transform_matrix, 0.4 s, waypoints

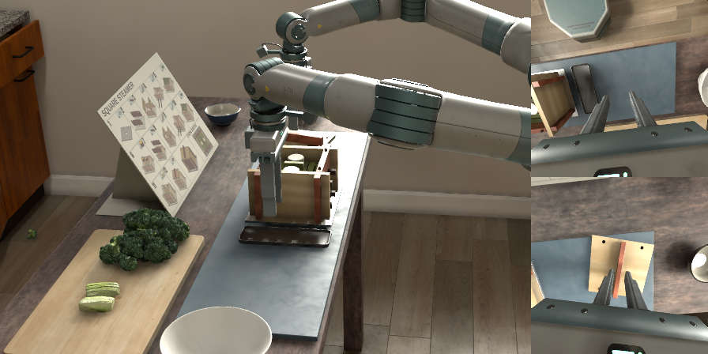R 709 -338 74, 0 0 -100, -23 -97 0, 24. L 643 287 166, 0 0 -100, 0 100 0, 46. Base. Camera 303 1793 976, 20 -88 -44, -98 -20 -5
right matrix: 0.972 -0.234 0.002 0.709 -0.234 -0.972 0.000 -0.338 0.002 -0.001 -1.000 0.074; gripper: 0.024
left matrix: -1.000 0.000 0.003 0.643 0.000 1.000 0.001 0.287 -0.003 0.001 -1.000 0.166; gripper: 0.046
base: 0.000 0.000 0.000

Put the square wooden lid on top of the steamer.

right matrix: 0.972 -0.234 0.002 0.709 -0.234 -0.972 0.000 -0.336 0.002 -0.001 -1.000 0.038
